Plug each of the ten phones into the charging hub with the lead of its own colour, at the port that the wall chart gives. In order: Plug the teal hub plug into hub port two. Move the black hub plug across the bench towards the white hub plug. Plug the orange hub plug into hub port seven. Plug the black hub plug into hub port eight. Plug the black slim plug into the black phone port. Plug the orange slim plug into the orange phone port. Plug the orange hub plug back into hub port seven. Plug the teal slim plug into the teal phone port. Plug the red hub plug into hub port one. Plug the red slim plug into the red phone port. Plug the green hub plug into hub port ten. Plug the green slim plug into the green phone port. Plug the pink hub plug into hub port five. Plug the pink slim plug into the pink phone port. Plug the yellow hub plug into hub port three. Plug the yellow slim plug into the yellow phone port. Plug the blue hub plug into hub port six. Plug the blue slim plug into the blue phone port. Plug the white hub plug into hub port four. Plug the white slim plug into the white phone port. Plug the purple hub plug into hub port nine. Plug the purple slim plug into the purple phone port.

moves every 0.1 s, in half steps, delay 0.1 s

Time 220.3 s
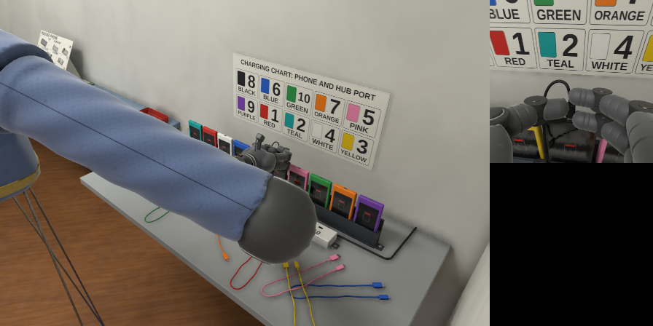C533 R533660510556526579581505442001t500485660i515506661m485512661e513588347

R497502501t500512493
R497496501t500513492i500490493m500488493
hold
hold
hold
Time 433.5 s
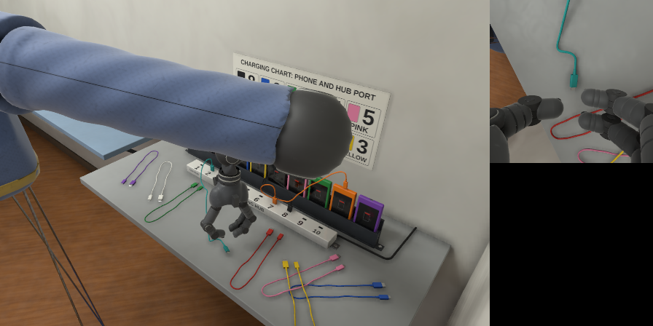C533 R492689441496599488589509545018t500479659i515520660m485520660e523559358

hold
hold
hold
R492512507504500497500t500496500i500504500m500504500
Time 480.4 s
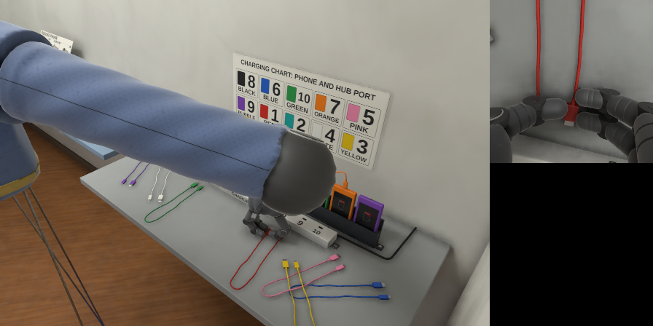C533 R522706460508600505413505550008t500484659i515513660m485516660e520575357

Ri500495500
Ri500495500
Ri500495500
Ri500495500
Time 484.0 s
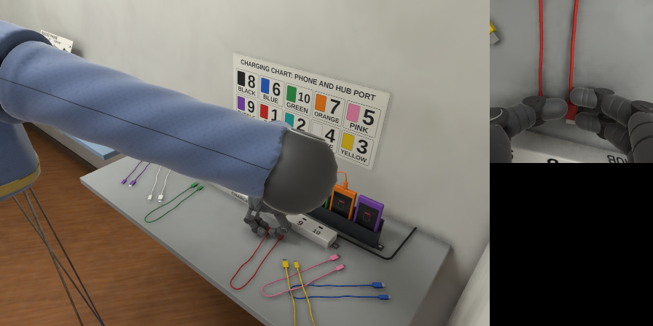C533 R522703459508600505413505550005t500484659i515508661m485515660e520574356

R449412497506494501500t500510495i500491495m500492497
R410428494516484504500e489470437
R378456490527476506500t500511494i500490494m500492496
R370478488540476506500
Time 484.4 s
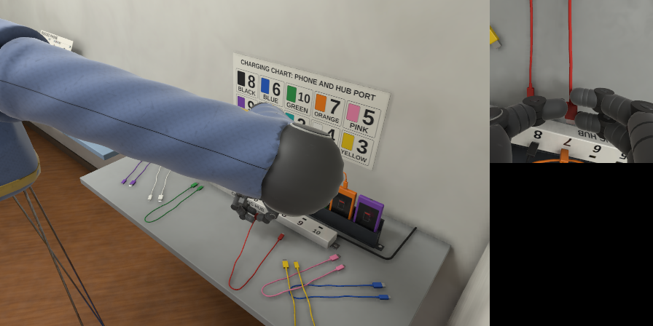C533 R509688459506599514410500543005t500484659i515508661m485515660e519568349

R376486489550480505500t500512493i500489494m500491496
R394488494553488504500
R409490503553498504500
R424492513552504506500
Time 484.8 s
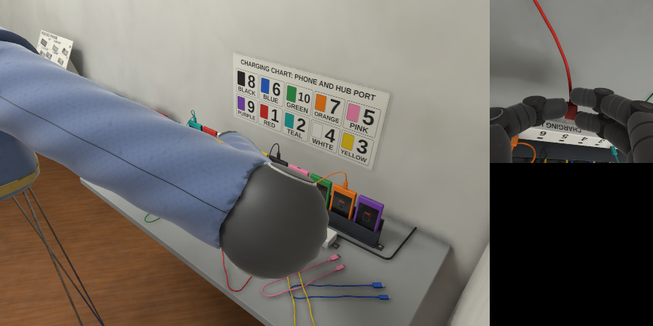C533 R485685458501589545406486530005t500484659i515507661m485515660e509567324

R431494521551510507500
R435494530552514508500
R434496537555518512500e477540480
R435496539557522518500
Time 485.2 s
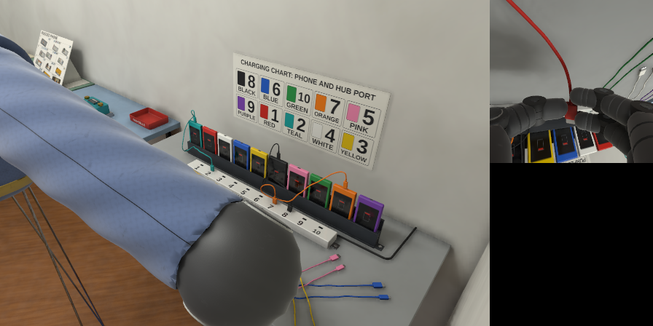C533 R471683465501569572409470530005t500484659i515507662m485515660e501570311

R433496547559528526500
R428498552560532533500
R424500554558534544500
R422498555556534552500
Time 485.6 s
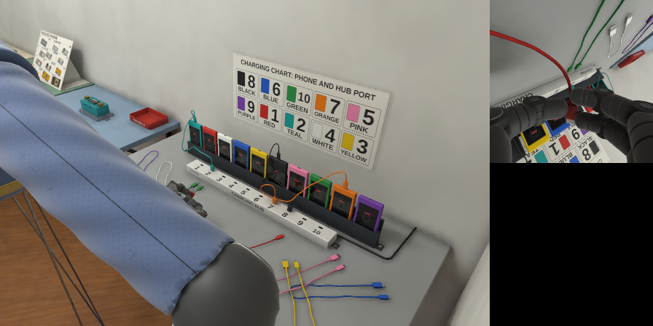C533 R458681475507538592425441530005t500484659i515507662m485515660e498587314

R421498559553532561500e444654560
R420500563551532569500e434654566
R419500565547530576500e421650568
R417500564543528583500e407642565
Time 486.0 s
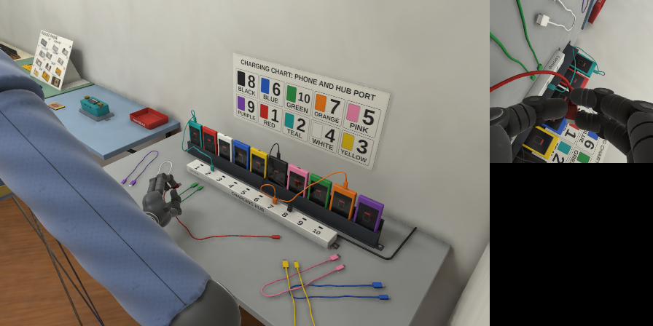C533 R443680488518509598467407515005t500484659i515508662m485515660e487618327

R418498566540524588500e399634563
R423498569538524592500e391624565
R443498578538524592500e395610570
R470498587537524591500e402592574
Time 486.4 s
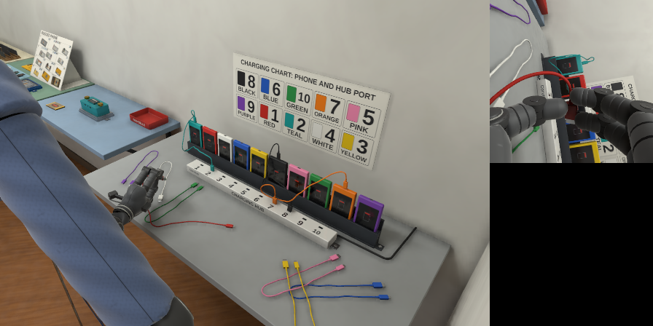C533 R428680502533498594530406487005t500484659i515508662m485515660e467645340

R511496588535524590500e422572571
R548496583535526590500e441552566
R574496585534528587500e453542568
R584498588532530582500e458536575
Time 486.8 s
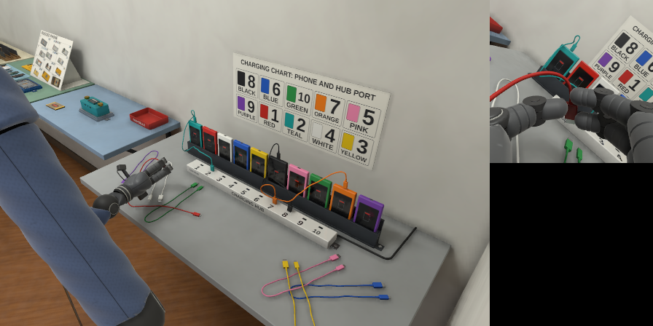C533 R433680520550501586575449457005t500484659i515508662m485515660e450661356

R589502591528530570500e470530584
R588508592519526556500e479520587
R575516583509518537500e495510575
R559518567504510518500e508502557
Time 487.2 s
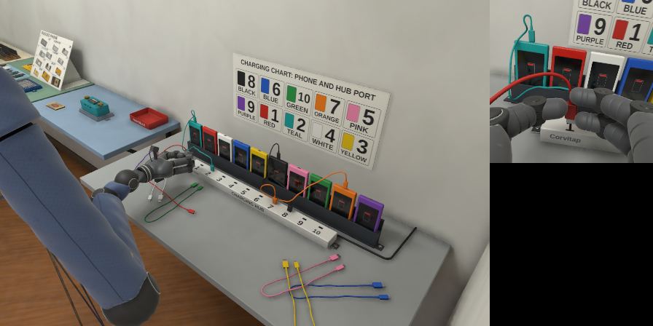C533 R452682539563512577578496437005t500484659i515507662m485515660e444668373

R538516544e512498536
R522510526499500502500
R508504511
hold
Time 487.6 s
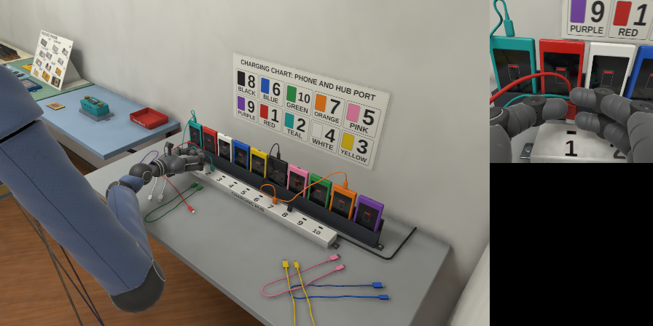C533 R460685547564515575576500435005t500484659i515507662m485515660e444668382

hold
hold
hold
hold
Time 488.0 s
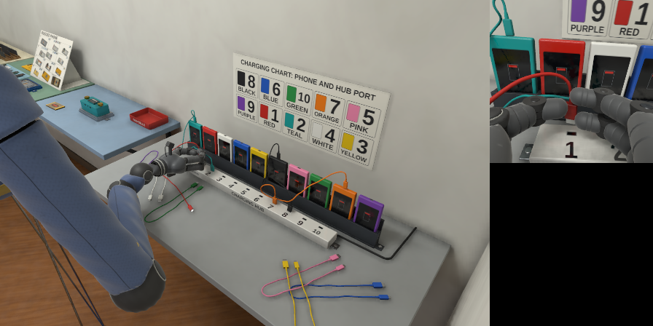C533 R460685547564515575576500435005t500484659i515507662m485515660e445668382

R501502498499490502500
R502506496499482506500
R504508493498480508500
R502508492498480508500
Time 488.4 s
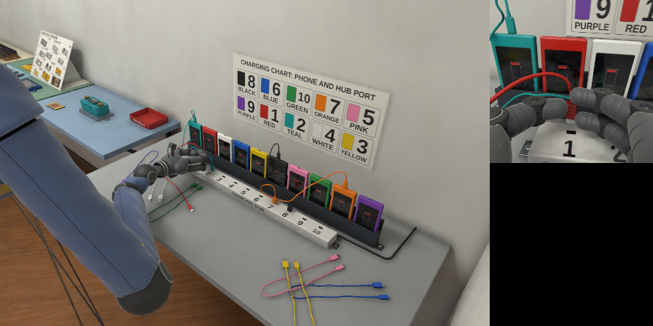C533 R461686547558517580581502441005t500484659i515507662m485515660e449665378

R500508496497484505500
R499510497498488504500e536476481
R498510499e525484488
R498506499
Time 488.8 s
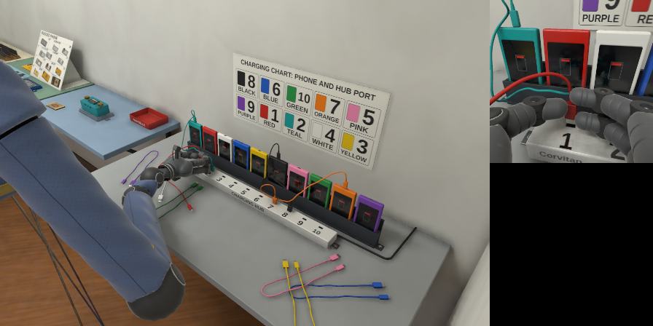C533 R461689546549520585586504449005t500484659i515507662m485515660e458660372

R497504501500498500500
R499502502
R499502502
R498500504
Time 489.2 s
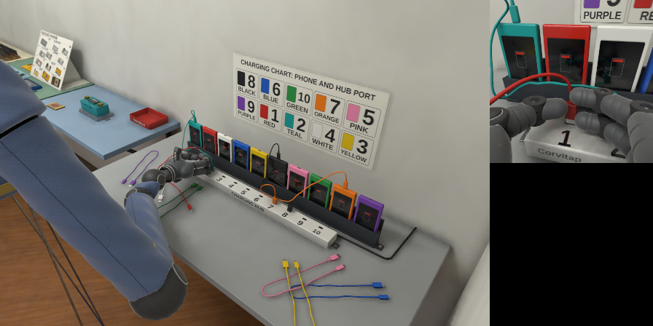C533 R461690546548520585586504450005t500484659i515507662m485515660e459660372

R498500504
R498500504
R499502502
R499502502
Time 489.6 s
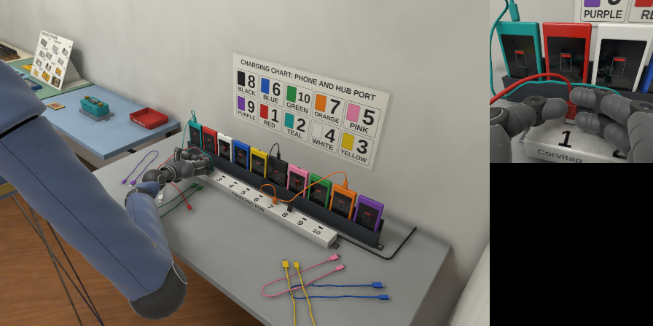C533 R461691547548520585586504450005t500484659i515507662m485515660e459660372

hold
R497502501
hold
R498504499
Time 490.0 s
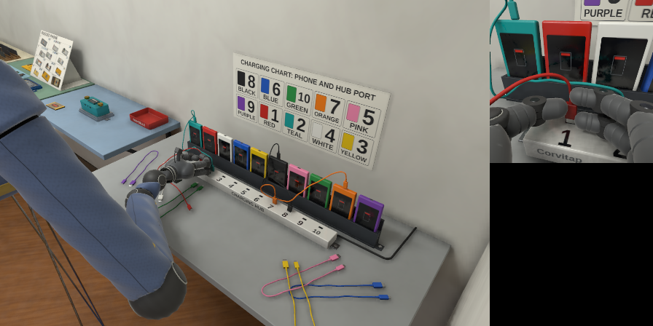C533 R462691547548520585586504450005t500484659i515507662m485515660e459660373

R497498501
hold
R497496501
hold
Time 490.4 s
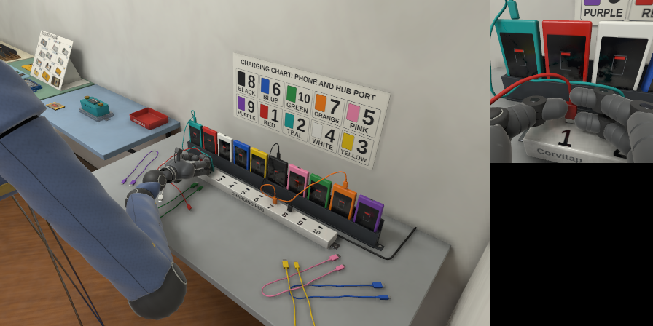C533 R462691547548520585586504450005t500484659i515507662m485515660e458660372

hold
hold
hold
hold
